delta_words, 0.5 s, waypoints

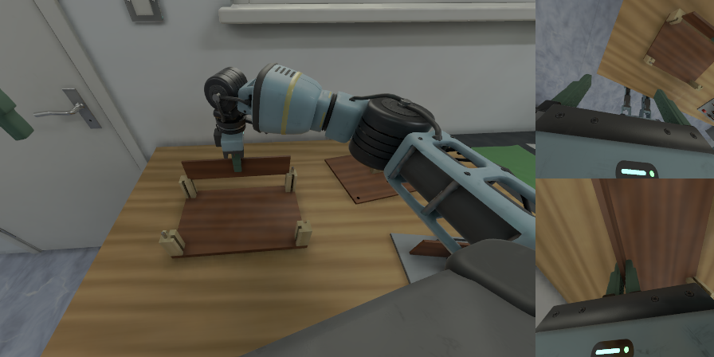R -84 361 409, -1 100 0, 8 0 -100, 5. L -335 111 173, 0 100 0, 95 0 31, 110. Base. Head -18 45. Camera 485, 0 71 71, 100 0 0

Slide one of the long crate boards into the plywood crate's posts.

R down 12 tipnear 1 close 5 L left 1 B500500500
